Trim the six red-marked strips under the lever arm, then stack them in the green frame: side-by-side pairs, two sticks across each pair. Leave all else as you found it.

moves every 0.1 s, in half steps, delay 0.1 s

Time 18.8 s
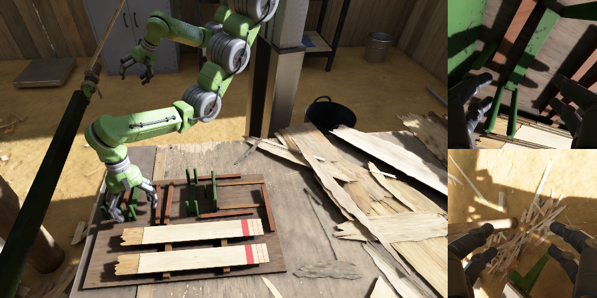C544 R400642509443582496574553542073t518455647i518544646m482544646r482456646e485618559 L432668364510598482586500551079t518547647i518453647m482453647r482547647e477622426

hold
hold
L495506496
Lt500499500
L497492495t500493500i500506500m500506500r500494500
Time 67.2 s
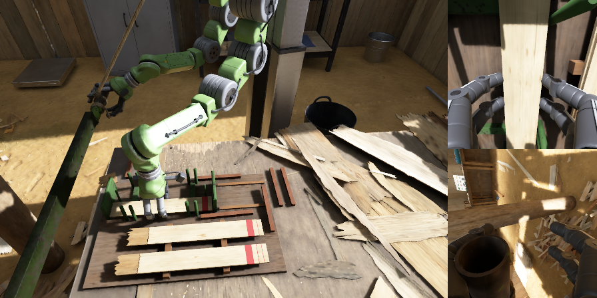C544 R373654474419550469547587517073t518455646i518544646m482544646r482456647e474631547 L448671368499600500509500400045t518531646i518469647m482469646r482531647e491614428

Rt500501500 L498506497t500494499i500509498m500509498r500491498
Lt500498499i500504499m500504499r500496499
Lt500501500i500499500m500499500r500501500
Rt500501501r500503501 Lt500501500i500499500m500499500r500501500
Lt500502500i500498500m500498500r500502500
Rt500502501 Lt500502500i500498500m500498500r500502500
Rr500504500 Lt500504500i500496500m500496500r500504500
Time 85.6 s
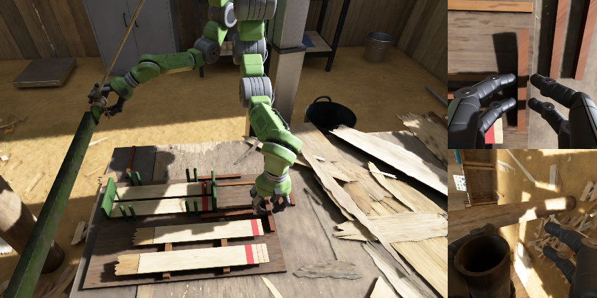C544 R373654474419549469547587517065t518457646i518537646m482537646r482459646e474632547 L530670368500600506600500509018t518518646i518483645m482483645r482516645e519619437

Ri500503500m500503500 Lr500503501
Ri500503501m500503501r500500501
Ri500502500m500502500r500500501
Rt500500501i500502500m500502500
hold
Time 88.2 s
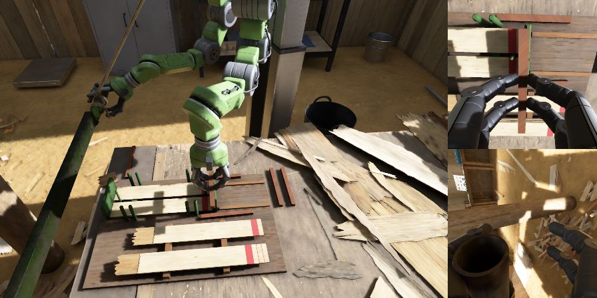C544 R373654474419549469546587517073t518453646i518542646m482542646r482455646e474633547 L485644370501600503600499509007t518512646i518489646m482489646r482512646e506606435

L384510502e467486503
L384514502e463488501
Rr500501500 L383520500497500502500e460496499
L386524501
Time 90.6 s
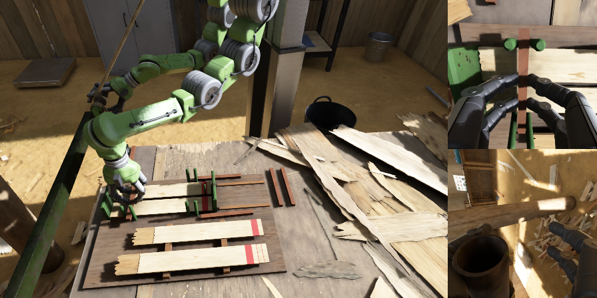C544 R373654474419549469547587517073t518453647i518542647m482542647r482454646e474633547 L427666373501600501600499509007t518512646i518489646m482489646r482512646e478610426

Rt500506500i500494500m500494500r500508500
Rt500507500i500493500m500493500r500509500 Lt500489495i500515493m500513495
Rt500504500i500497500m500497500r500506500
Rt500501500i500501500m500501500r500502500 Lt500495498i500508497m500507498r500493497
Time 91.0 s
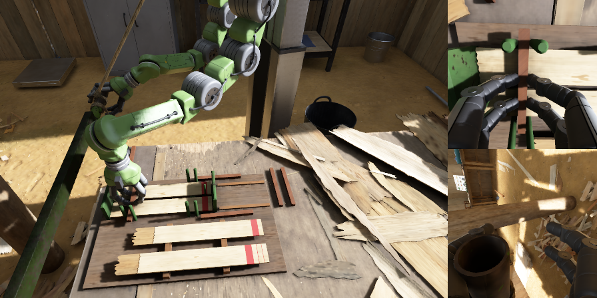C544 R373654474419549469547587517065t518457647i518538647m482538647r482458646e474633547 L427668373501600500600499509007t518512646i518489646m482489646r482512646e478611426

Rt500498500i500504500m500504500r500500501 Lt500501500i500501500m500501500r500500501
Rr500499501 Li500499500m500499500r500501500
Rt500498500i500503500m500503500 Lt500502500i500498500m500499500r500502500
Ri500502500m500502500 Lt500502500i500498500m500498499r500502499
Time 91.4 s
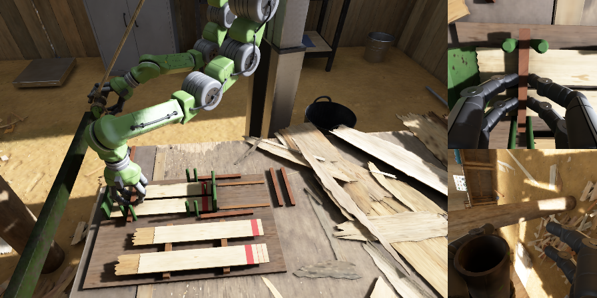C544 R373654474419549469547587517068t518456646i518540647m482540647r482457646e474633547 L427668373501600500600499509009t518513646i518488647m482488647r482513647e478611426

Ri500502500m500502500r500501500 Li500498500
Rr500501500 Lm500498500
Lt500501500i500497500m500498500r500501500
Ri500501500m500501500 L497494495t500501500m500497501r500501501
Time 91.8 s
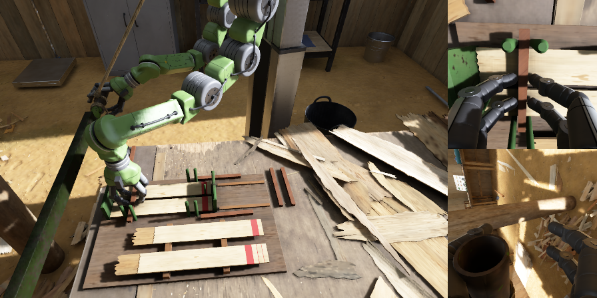C544 R373654474419549469547587517072t518454646i518542647m482542647r482455646e474633547 L427668373501600500600499509014t518515646i518485647m482486646r482515646e478611426

L497468495t500501500r500502501
L511448498t500501500
L537438503
L568450508
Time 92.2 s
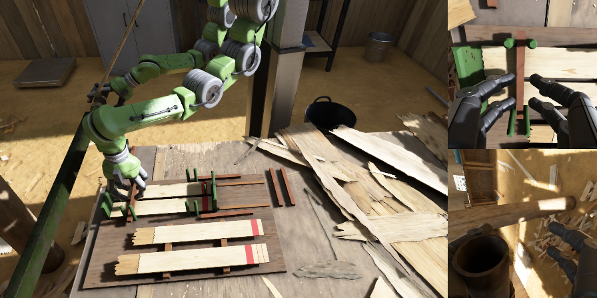C544 R373654474419549469547587517072t518454646i518542647m482542647r482455646e474633547 L429659373500600500600500509017t518516646i518483647m482483647r482517647e479609426

L592474513
L607496515502500499500
L613504516
Re514506515 L614506515e577500566
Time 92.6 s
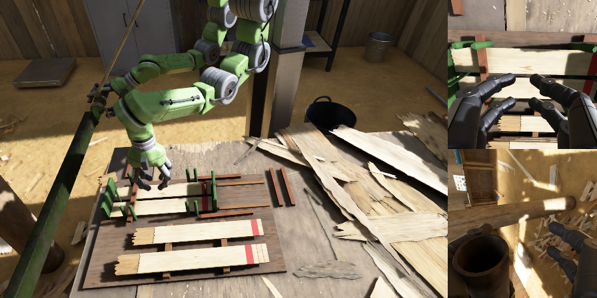C544 R373654474419549469547587517072t518454646i518542647m482542647r482455646e474633547 L449653377499600500600501509017t518517646i518483647m482483647r482517647e491611433

Ri500501500m500501500 L615508517
L615508517
L614508518
L613506516
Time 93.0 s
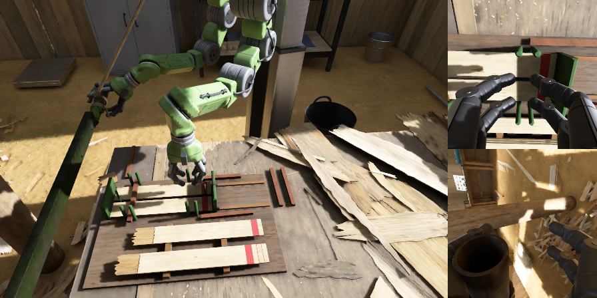C544 R373654474419549469547587517073t518454646i518543647m482543647r482455646e474634547 L473653381499600500600501509017t518517646i518483647m482483647r482517647e504612443

Ri500499500m500499500r500503500 L614508515
Rt500502500i500498500m500498500r500504500 L614510515
L615516517
Rt500501500i500499500m500499500r500503500 L613522516
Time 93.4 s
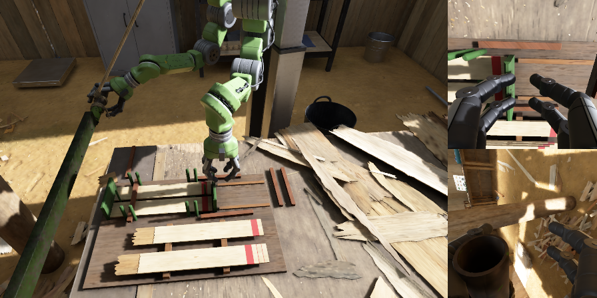C544 R373654474419550469547587517072t518454646i518542647m482542647r482456646e474634547 L497653385499600500600501509017t518517646i518483647m482483647r482517647e513612453

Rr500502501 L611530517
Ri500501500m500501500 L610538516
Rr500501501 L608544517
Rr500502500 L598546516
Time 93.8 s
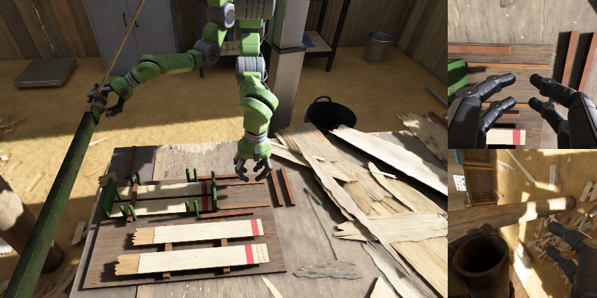C544 R373654474419550469547587517071t518454646i518542647m482542647r482455646e474634547 L520659389499600500600501509017t518517646i518483647m482483647r482517647e516613461

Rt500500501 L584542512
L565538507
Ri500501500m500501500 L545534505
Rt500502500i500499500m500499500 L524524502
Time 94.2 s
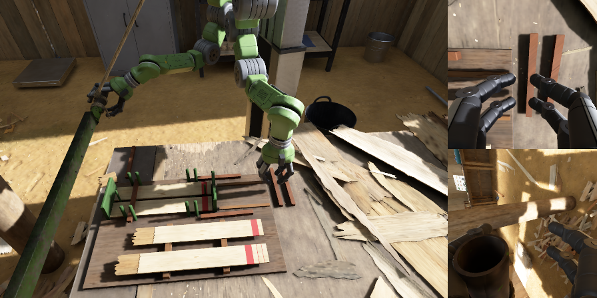C544 R373654474419550469547587517073t518453647i518542647m482542647r482455646e474634547 L537666392500600500600500509017t518517646i518483647m482483647r482517647e516616463

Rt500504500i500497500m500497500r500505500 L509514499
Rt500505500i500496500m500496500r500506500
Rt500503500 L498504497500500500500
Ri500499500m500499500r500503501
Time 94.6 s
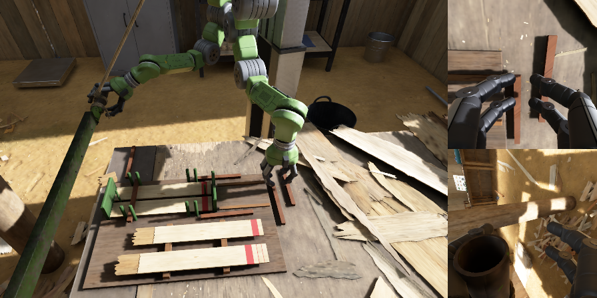C544 R373654474419550469547587517068t518455647i518540647m482540647r482457646e474634547 L539668393500600500600500509017t518517646i518483647m482483647r482517647e516617463

Rt500500501i500502500m500502500r500501501
Rt500499500r500500501 L510506497t500502500i500498500m500497500r500502500
Ri500503500m500503500 L527508495
Rr500501500 L539514495i500498500m500498500
L542526496
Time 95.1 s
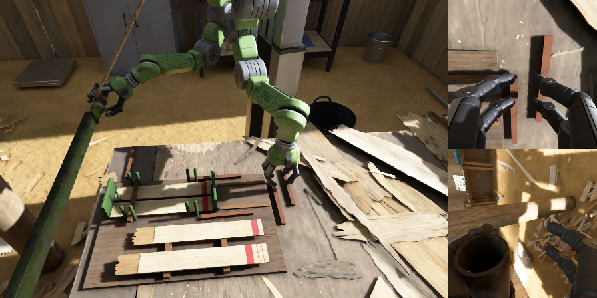C544 R373654474419550469547587517071t518454647i518541647m482541647r482456647e474634547 L541668393500600500600500509020t518518646i518482647m482482647r482518647e517617462

Ri500501500m500501500 L535532495
L520532495
Ri500501500m500501500 L507524496
Rr500501500 L498514497
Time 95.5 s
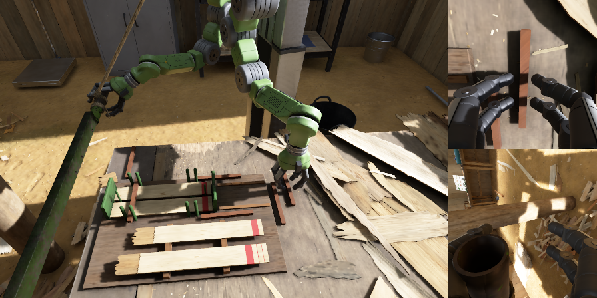C544 R373654474419550469547587517072t518454646i518542647m482542647r482455646e474634547 L549673392499600500600501509021t518519646i518481647m482481647r482519647e518618460

L498506497
hold
Rr500502500
Ri500499500m500499500r500503500
hold
L499504498
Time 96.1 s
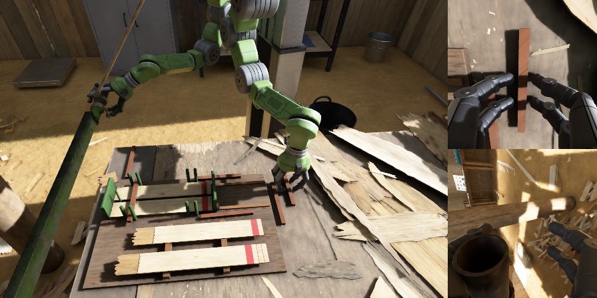C544 R373654474419550469547587517072t518454646i518542647m482542647r482455646e474634547 L549674392500600500600500509021t518519646i518481647m482481647r482519647e518619460

hold
Rr500502501
Ri500501500m500501500
hold
Lt500498500i500503500m500503500r500497500
Lt500496500i500505500m500505500r500495500
Ri500499500m500499500r500503500 Li500505500m500505500
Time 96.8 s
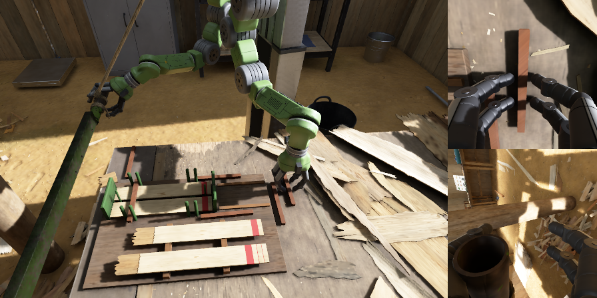C544 R373654474419550469547587517073t518454646i518542647m482542647r482455646e474634547 L549674392500600500600500509020t518518646i518482647m482482647r482518647e518619460

Rt500502500r500504500 Lt500496500i500505500m500505500r500495500
Lt500498500i500502500m500502500r500499500
Lt500497499i500506498m500506498r500494498
Rr500502501 Lt500493497i500511495m500511495r500489495
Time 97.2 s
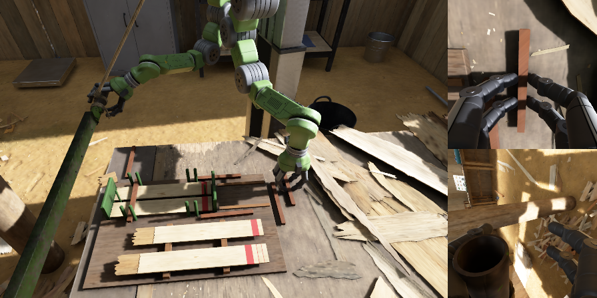C544 R373654474419550469547587517071t518454646i518542647m482542647r482456646e474634547 L549674392500600500600500509011t518514646i518487647m482486647r482514647e518619460

Rt500500501 Lt500489495i500517492m500517492r500483492
Ri500501500m500501500 L495500496t500490496i500515494
Rr500502500 L484484493i500514494m500514494r500485494
Rr500503500 L470464490
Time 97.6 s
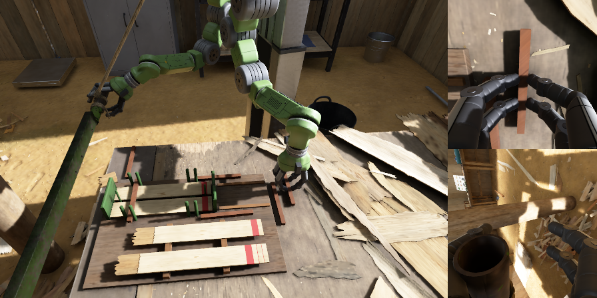C544 R373654474419550469547587517073t518453647i518542647m482542647r482455647e474634547 L548674392500600500600500509007t518512645i518489646m482489645r482512645e518619460

Rt500504500i500497500m500497500r500506500 L448446487
Rt500505500i500495500m500495500r500507500 L431434483
L419432481
Ri500498500m500498500r500504500 L410436479e495480503
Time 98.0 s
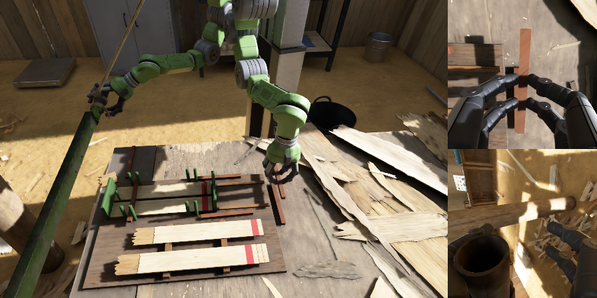C544 R373654474419549469547587517068t518456647i518539647m482539647r482458646e474634547 L537661390500600500600500509007t518512646i518489646m482489645r482511646e517615461

Rt500501500i500501500m500501500r500501501 L402450477e496490498
Rt500499500i500503500m500503500 L397464476e494492494
Rr500500501 L391482474
Ri500503500m500503500 L388494474
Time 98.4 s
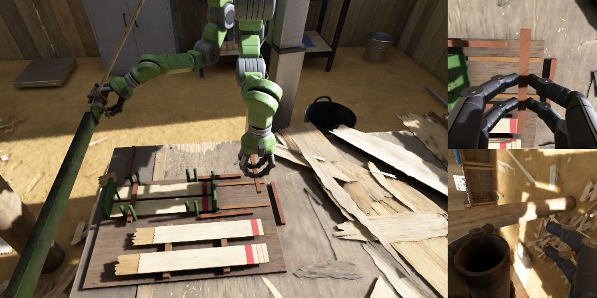C544 R373654474419549469547587517068t518456647i518540647m482540647r482457647e474634547 L517651386501600500600499509007t518512646i518489646m482489645r482511646e516613457

Rr500501500 L387502475
Rr500501500 L385504476
Rt500499500i500501500m500501500 L387506475e479496480
Ri500501500m500501500 L392508476e476492479
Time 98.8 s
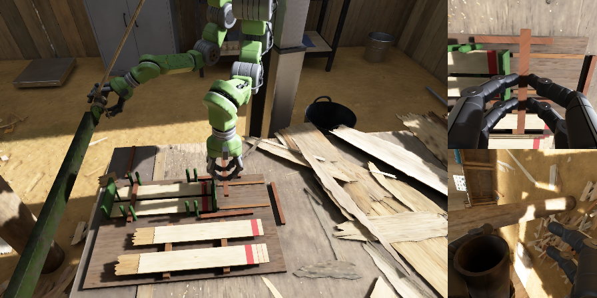C544 R373654474419550469547587517071t518455647i518542647m482542647r482455647e474634547 L494650382501600500600499509007t518512646i518489646m482489645r482511646e512613450

L405510478e476492484
Rt500501500r500501500 L419512481e479494489
Rr500502500 L441514484e487496498
Rt500502500i500499500m500499500r500503500 L459516487e496502505
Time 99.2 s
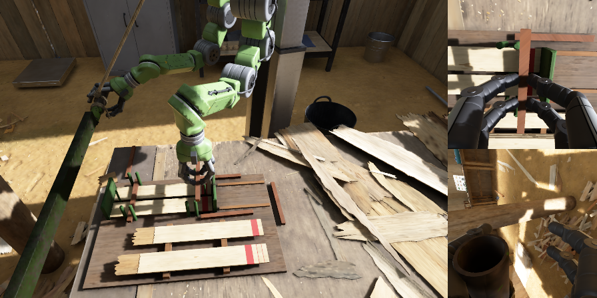C544 R373654474419550469547587517073t518453646i518542647m482542647r482455646e474634547 L476650379501600501600499509007t518512646i518489646m482489645r482511646e506612443

Rr500504500 L479514492e503504512
L490510495e508504516
Rr500503500e515498517
Ri500501500m500501500r500502501
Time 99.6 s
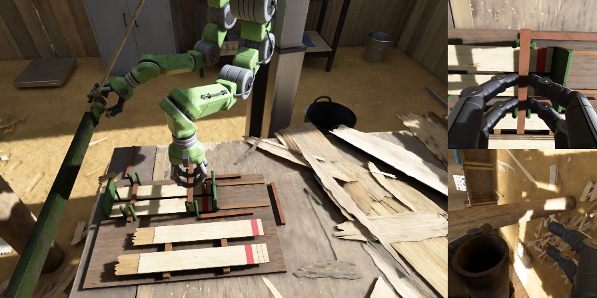C544 R373654474419549469547587517072t518454646i518542647m482542647r482456646e474634547 L472652378500600500600500509007t518512646i518489646m482489645r482511646e504612441

Rr500501501
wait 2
Rt500500501 L497506495
Rr500503500 L497508495
Rt500501500
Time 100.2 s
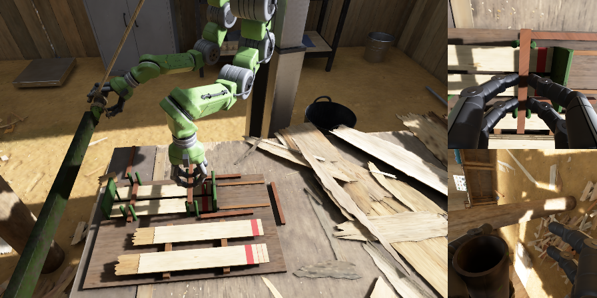C544 R373654474419549469547587517072t518454646i518542647m482542647r482454647e474634547 L472652378500600500600500509007t518512646i518489646m482489645r482511646e504612441

Rt500505500i500496500m500496500r500507500
Rt500507500i500493500m500493500r500510500
Rt500505500i500494500m500494500r500508500
Rt500501500i500499500m500499500r500503500 L497508495500498500500
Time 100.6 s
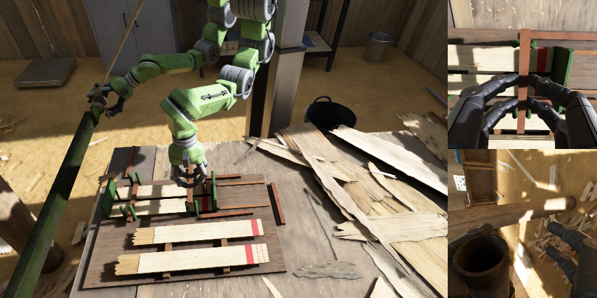C544 R373654474419549469547587517068t518456647i518540647m482540647r482457646e474634547 L472652378500600500600500509007t518512646i518489646m482489645r482511646e504612441

Ri500503500m500503500r500500501 L497510495
Rt500498500i500504500m500504500r500499501 L497522495502496499500
Ri500504500m500504500r500499500 L497544495
Rt500499500 L497560495
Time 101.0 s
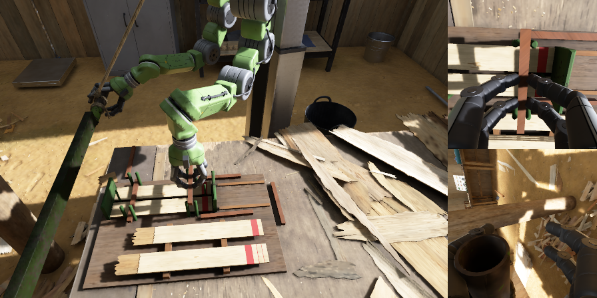C544 R373654474419549469547587517067t518456646i518539647m482539647r482457647e474634547 L472653378500600500599500511007t518512646i518489646m482489645r482511646e504613441

Ri500502500m500502500r500501500 L498564497
L498556497
L498544497
Ri500501500m500501500r500501500 L498528497
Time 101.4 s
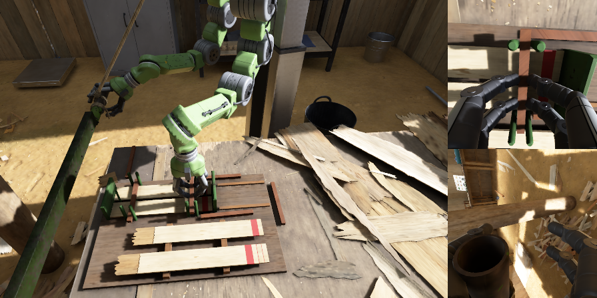C544 R373654474419549469547587517071t518454646i518542647m482542647r482456646e474634547 L472665378500600501599500511007t518512646i518489646m482489645r482511646e504619441

L498516497
hold
Rm500501500
Ri500501500
Lt500495498i500507498m500507498r500492497
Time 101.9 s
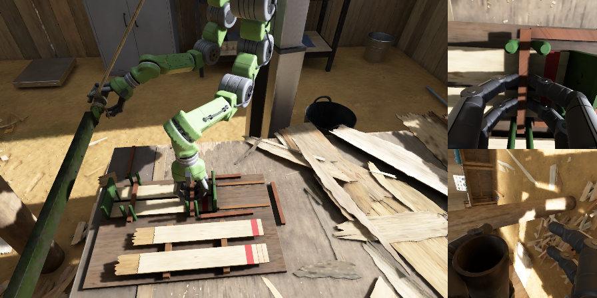C544 R373654474419549469547587517072t518454646i518542647m482542647r482455646e474634547 L472668378500600501599500511007t518512646i518489646m482489645r482511646e504620442

Rt500500501 Lt500499500i500501500m500501500r500499500
Lt500501500i500499500m500499500r500501500
Lt500502500i500499500m500499500r500502500
Rt500504500i500497500m500497500r500504501 Lt500502499i500498499m500498499r500502499
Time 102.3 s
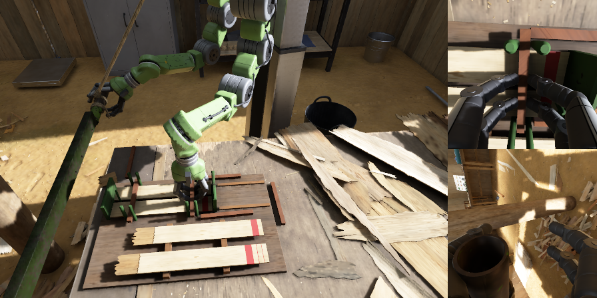C544 R373654474419549469547587517074t518453647i518543647m482543647r482455646e474634547 L472668378500600501599500511009t518513646i518488646m482487646r482513646e504620442

Rt500506500i500493500m500494500r500508501
Rt500507499i500492499m500492499r500509500 Lt500501500r500501500
Rt500504500i500496500m500496500r500507500 Li500498500m500499500r500502500
Rt500501500i500501500m500501500r500503500 L496494498t500501501i500497501m500498501r500502501
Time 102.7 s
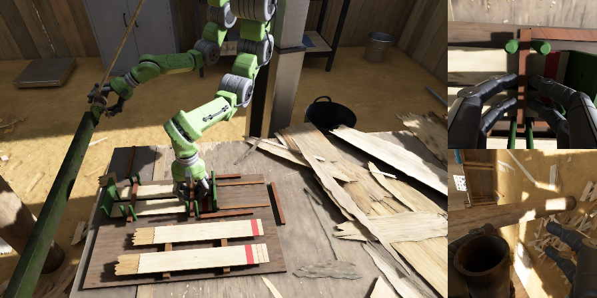C544 R373654474419549469547587517065t518457647i518538647m482538647r482458646e474634547 L472667378500600501599500511013t518515645i518486645m482486645r482514645e504620442

Rt500498500i500504500m500504500r500500501 L496474498t500501501r500502501
Ri500504500m500504500r500499500 L498448489500508500500t500501501m500498501
Rt500498500i500504500m500503500 L500428477500520500500
Rm500503500r500500501 L502432457500538500500t500501500r500501500
